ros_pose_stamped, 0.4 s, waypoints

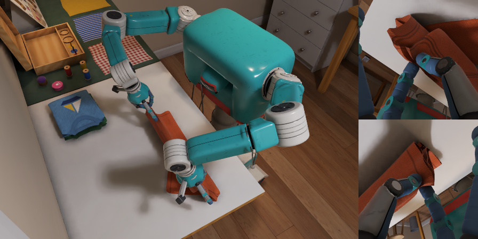R 406 -66 110, -33 4 -94, -93 14 34, 1, tips 0 -4 124, 75 0 122, 0 10 125, -76 0 122. L 462 310 111, -34 6 -94, 93 -15 -34, 0, tips 0 6 124, 75 0 122, 0 -8 125, -76 0 121. Base. Camera 803 655 982, -40 -51 -76, -80 61 0
right_pose: {position: {x: 0.4065, y: -0.0658, z: 0.1103}, orientation: {x: 0.642, y: -0.748, z: -0.126, w: 0.115}}
right_gripper: {position: 0.0009}
right_thumb: {thumb_x: 0.0000, thumb_y: -0.0039, thumb_z: 0.1243}
right_index: {index_x: 0.0753, index_y: 0.0000, index_z: 0.1221}
right_middle: {middle_x: 0.0000, middle_y: 0.0105, middle_z: 0.1249}
right_ring: {ring_x: -0.0759, ring_y: 0.0000, ring_z: 0.1216}
left_pose: {position: {x: 0.4624, y: 0.3099, z: 0.1113}, orientation: {x: -0.750, y: -0.638, z: 0.110, w: 0.135}}
left_gripper: {position: 0.0004}
left_thumb: {thumb_x: 0.0000, thumb_y: 0.0061, thumb_z: 0.1244}
left_index: {index_x: 0.0752, index_y: 0.0000, index_z: 0.1216}
left_middle: {middle_x: 0.0000, middle_y: -0.0077, middle_z: 0.1247}
left_ring: {ring_x: -0.0758, ring_y: 0.0000, ring_z: 0.1215}
base: {forward: 0.0000, left: 0.0000, turn_left: 0.000}

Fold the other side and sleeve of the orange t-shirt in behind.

right_pose: {position: {x: 0.4102, y: -0.0667, z: 0.0902}, orientation: {x: 0.642, y: -0.748, z: -0.125, w: 0.115}}
right_gripper: {position: 0.0000}
right_thumb: {thumb_x: 0.0000, thumb_y: 0.0073, thumb_z: 0.1178}
right_index: {index_x: 0.0752, index_y: 0.0000, index_z: 0.1221}
right_middle: {middle_x: 0.0000, middle_y: -0.0069, middle_z: 0.1156}
right_ring: {ring_x: -0.0756, ring_y: 0.0000, ring_z: 0.1218}
left_pose: {position: {x: 0.4660, y: 0.3090, z: 0.0909}, orientation: {x: -0.750, y: -0.638, z: 0.112, w: 0.135}}
left_gripper: {position: 0.0000}
left_thumb: {thumb_x: 0.0000, thumb_y: -0.0043, thumb_z: 0.1187}
left_index: {index_x: 0.0749, index_y: 0.0000, index_z: 0.1217}
left_middle: {middle_x: 0.0000, middle_y: 0.0077, middle_z: 0.1163}
left_ring: {ring_x: -0.0756, ring_y: 0.0000, ring_z: 0.1216}
base: {forward: -0.0001, left: 0.0000, turn_left: 0.000}
